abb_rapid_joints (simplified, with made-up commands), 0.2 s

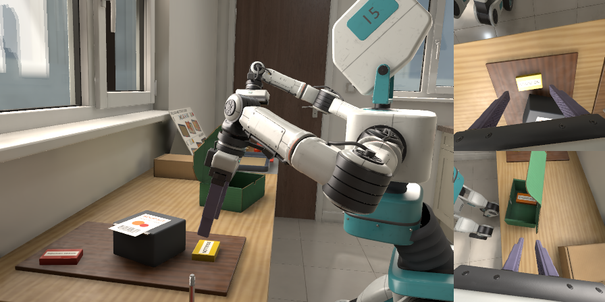R joints 109 30 -85 47 -64 105 -67, 574 -202 998, -3 41 -91, 100 5 -1, 30. L joints 109 95 -89 123 -91 97 -134, 364 443 867, 24 7 -97, -31 95 -1, 103. Torso joints 203. Base. Camera -40 1168 1163, 45 -88 -16, -89 -46 3
T_ROB_R: MoveAbsJ [109.0,29.6,-84.5,46.9,-63.6,104.6,-66.6], v10, fine, tool0;
T_ROB_R: g_MoveTo 30.0;
T_ROB_L: MoveAbsJ [109.0,94.6,-89.4,123.2,-90.7,96.8,-133.7], v10, fine, tool0;
T_ROB_L: g_MoveTo 103.0;
Set_torso [203.5];
Set_base [0.0,0.0,0.0];

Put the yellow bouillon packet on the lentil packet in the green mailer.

T_ROB_R: MoveAbsJ [109.0,29.6,-84.5,47.1,-63.6,104.6,-66.5], v10, fine, tool0;
T_ROB_L: MoveAbsJ [107.0,95.3,-90.7,124.3,-92.8,94.8,-132.7], v100, fine, tool0;
Set_base [-0.1,0.0,0.0];
